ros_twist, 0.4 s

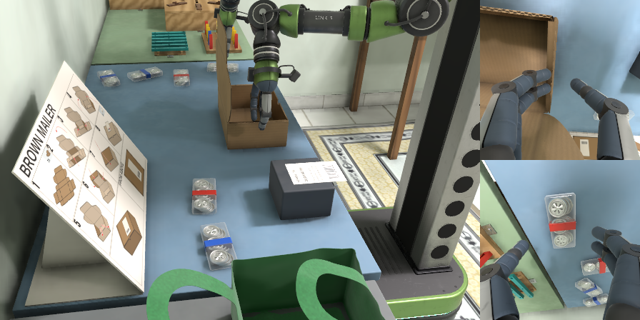R 550 -426 879, 11 -1 -99, 14 99 0, 90, tips 0 -54 145, 12 52 147, -12 53 147. L 521 147 893, 6 -1 -100, -2 100 -1, 27, tips 0 24 146, 12 -21 146, -12 -20 146. Base. Camera 722 1138 1416, -13 -83 -54, -99 14 2

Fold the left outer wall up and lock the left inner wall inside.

right_twist: {linear: {x: 0.007, y: 0.009, z: -0.064}, angular: {x: -0.01, y: 0.02, z: 0.00}}
right_gripper: {position: 0.081}
right_thumb: {thumb_x: 0.000, thumb_y: 0.013, thumb_z: 0.000}
right_index: {index_x: 0.000, index_y: -0.011, index_z: 0.000}
right_middle: {middle_x: 0.000, middle_y: -0.011, middle_z: 0.000}
left_twist: {linear: {x: 0.004, y: 0.007, z: 0.047}, angular: {x: -0.04, y: -0.03, z: 0.06}}
left_gripper: {position: 0.071}
left_thumb: {thumb_x: 0.000, thumb_y: 0.051, thumb_z: 0.000}
left_index: {index_x: 0.000, index_y: -0.069, index_z: -0.004}
left_middle: {middle_x: 0.000, middle_y: -0.071, middle_z: -0.006}
cmd_vel: {linear: {x: 0.000, y: 0.000}, angular: {z: 0.000}}
